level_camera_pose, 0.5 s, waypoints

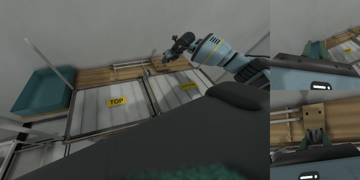R 230 419 574, -16 88 45, 94 0 33, 38. L -494 -33 48, 0 34 94, 89 43 -16, 26. Base. Head -23 54. Camera 524, 0 81 58, 100 0 0
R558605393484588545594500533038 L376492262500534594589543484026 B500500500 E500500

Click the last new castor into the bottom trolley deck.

R523587367466587535569498572028
